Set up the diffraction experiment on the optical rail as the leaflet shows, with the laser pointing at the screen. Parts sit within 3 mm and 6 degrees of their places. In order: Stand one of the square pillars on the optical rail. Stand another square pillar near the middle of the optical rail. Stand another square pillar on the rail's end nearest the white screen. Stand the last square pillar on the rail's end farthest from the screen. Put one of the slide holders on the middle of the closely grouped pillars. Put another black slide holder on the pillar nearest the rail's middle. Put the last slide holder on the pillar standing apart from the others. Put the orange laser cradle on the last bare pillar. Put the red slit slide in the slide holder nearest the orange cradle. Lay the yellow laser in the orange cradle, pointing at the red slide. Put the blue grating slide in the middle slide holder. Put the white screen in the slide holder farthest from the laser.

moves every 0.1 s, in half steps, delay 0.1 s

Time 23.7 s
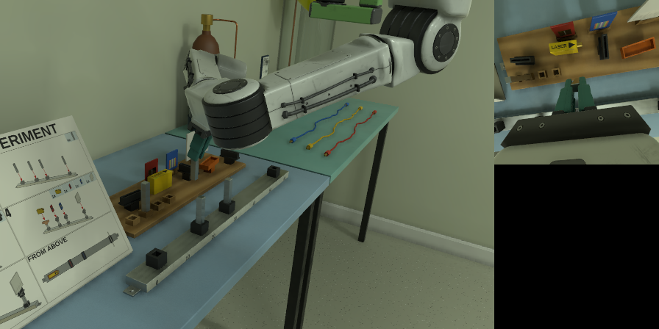C522 R476610522469594516546500589012e497555430

R593494569
R593492569
R593492567
R595494567
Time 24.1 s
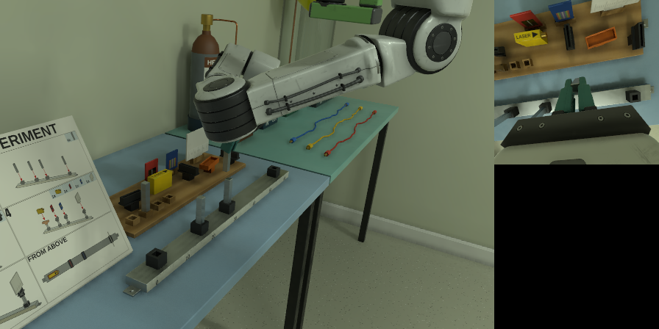C522 R495609537469594516546500589012e493558447

R593494567
R593492567e497500611
R590494564e499486612
R572506550500502500500e507492591
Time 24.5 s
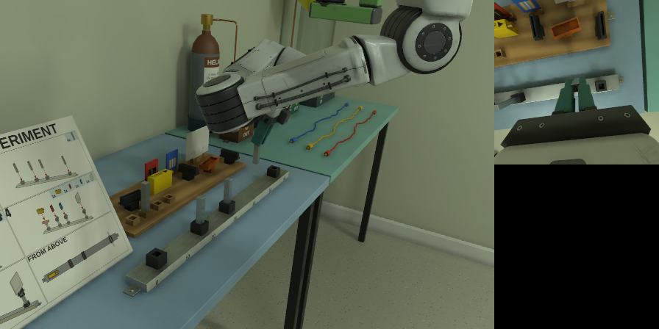C522 R515607551470594516546500589012e492560470

R550518536
R525524519
R509526506
R502516500
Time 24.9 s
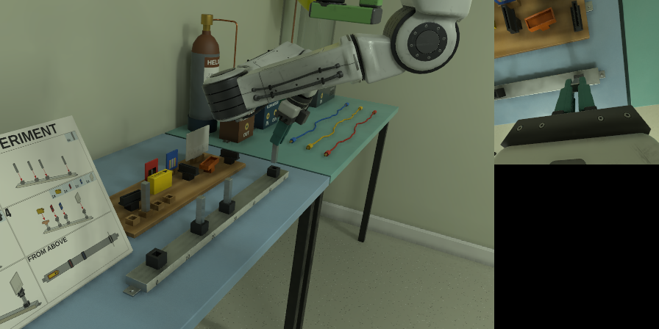C522 R527610559470594516547500588012e494560484

hold
R500500500
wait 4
R500502500
R498504500
